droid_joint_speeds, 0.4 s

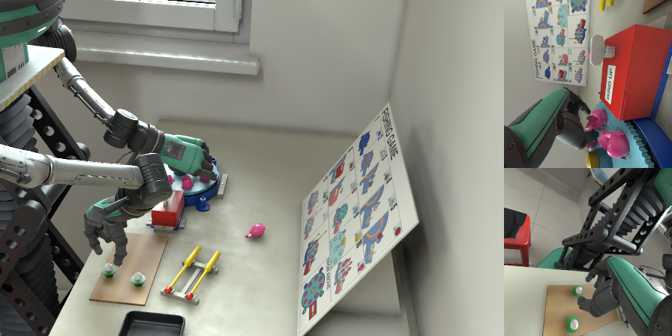R joints 47 53 -87 100 -85 74 67, 253 -182 835, 1 1 -100, -89 46 0, 20, tips 15 23 124, 16 71 125, 6 43 74, -10 40 66, -21 39 60. L joints -13 14 -41 102 -59 -63 28, 363 134 830, 33 65 -69, -93 36 -10, 20, tips 15 -22 124, 15 -69 125, 7 -44 64, -10 -42 57, -22 -41 52. Torso joints 398. Base. Camera 597 -1025 1549, -9 86 -51, 99 14 5

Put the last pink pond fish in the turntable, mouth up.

[0.00, 0.00, 0.00, 0.00, 0.00, 0.00, 0.00, 0.79, 0.000, 0.000, 0.000, 0.000, 0.000, 0.000, 0.000, 0.000, 0.000, 0.000, 0.000, 0.000, 0.000, 0.000, 0.000, 0.14, -0.09, 0.06, 0.30, 0.64, -0.09, -0.53, 0.70, 0.000, 0.005, 0.000, 0.000, -0.007, 0.000, 0.000, 0.001, 0.018, 0.000, 0.006, 0.010, 0.002, 0.006, 0.012, -0.002, 0.000, 0.000, 0.000]
